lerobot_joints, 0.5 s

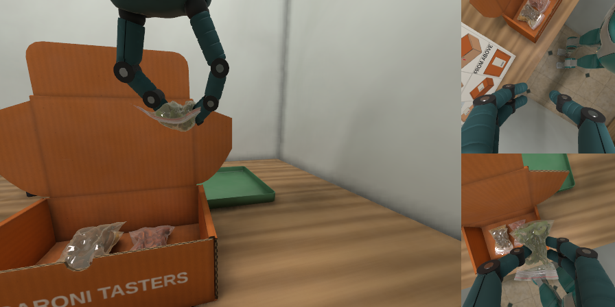R joints 147 69 -100 135 -71 84 42, 361 -170 214, 17 -22 -96, -69 -73 4, 18, tips 0 -17 144, 12 17 146, -12 20 146. L joints 114 84 -55 112 -58 101 -116, 406 215 308, -1 -17 -98, -100 -1 1, 34, tips 0 26 146, 12 -25 147, -12 -25 147. Torso joints 419. Base. Head -44 11. Camera 168 -64 205, 71 -68 -20, -69 -72 0
{"right_j1.pos": 146.7, "right_j2.pos": 69.4, "right_j3.pos": -100.2, "right_j4.pos": 134.9, "right_j5.pos": -71.4, "right_j6.pos": 84.5, "right_j7.pos": 41.7, "right_grip.pos": 14, "right_thumb_x.pos": 0.0, "right_thumb_y.pos": -17.0, "right_thumb_z.pos": 144.4, "right_index_x.pos": 11.5, "right_index_y.pos": 17.1, "right_index_z.pos": 145.6, "right_middle_x.pos": -11.5, "right_middle_y.pos": 19.5, "right_middle_z.pos": 145.6, "left_j1.pos": 113.6, "left_j2.pos": 83.8, "left_j3.pos": -54.7, "left_j4.pos": 112.2, "left_j5.pos": -58.4, "left_j6.pos": 101.5, "left_j7.pos": -116.3, "left_grip.pos": 27, "left_thumb_x.pos": 0.0, "left_thumb_y.pos": 26.3, "left_thumb_z.pos": 145.7, "left_index_x.pos": 11.5, "left_index_y.pos": -24.7, "left_index_z.pos": 146.6, "left_middle_x.pos": -11.5, "left_middle_y.pos": -24.7, "left_middle_z.pos": 146.6, "t1.pos": 418.7, "forward.pos": 0.0, "left.pos": 0.0, "turn_left.pos": 0.0, "pan.pos": -43.6, "tilt.pos": 11.3}

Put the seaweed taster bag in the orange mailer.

{"right_j1.pos": 135.4, "right_j2.pos": 59.4, "right_j3.pos": -105.2, "right_j4.pos": 131.8, "right_j5.pos": -91.9, "right_j6.pos": 73.7, "right_j7.pos": 37.9, "right_grip.pos": 2, "right_thumb_x.pos": 0.0, "right_thumb_y.pos": -14.6, "right_thumb_z.pos": 143.7, "right_index_x.pos": 11.5, "right_index_y.pos": 14.6, "right_index_z.pos": 144.9, "right_middle_x.pos": -11.5, "right_middle_y.pos": 17.5, "right_middle_z.pos": 145.1, "left_j1.pos": 114.0, "left_j2.pos": 83.8, "left_j3.pos": -54.5, "left_j4.pos": 112.2, "left_j5.pos": -58.2, "left_j6.pos": 101.7, "left_j7.pos": -116.1, "left_grip.pos": 27, "left_thumb_x.pos": 0.0, "left_thumb_y.pos": 26.3, "left_thumb_z.pos": 145.8, "left_index_x.pos": 11.5, "left_index_y.pos": -25.1, "left_index_z.pos": 147.0, "left_middle_x.pos": -11.5, "left_middle_y.pos": -25.1, "left_middle_z.pos": 147.0, "t1.pos": 417.5, "forward.pos": 0.0, "left.pos": 0.1, "turn_left.pos": 0.0, "pan.pos": -43.5, "tilt.pos": 11.3}
